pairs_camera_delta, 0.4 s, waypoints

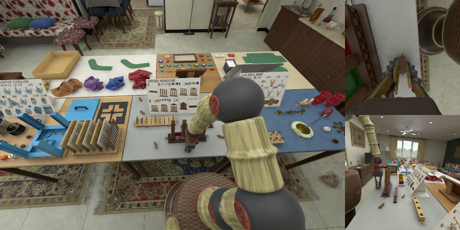R 112 242 922, 0 58 82, -4 82 -58, 15. Base. Camera 915, 0 -58 -81

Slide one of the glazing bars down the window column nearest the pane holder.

position x=-34 y=-106 z=-114 rotation rx=+0.0 ry=-1.3 rz=-1.8 grip=-15 | base forward=+0 left=+0 turn_left=+0.0
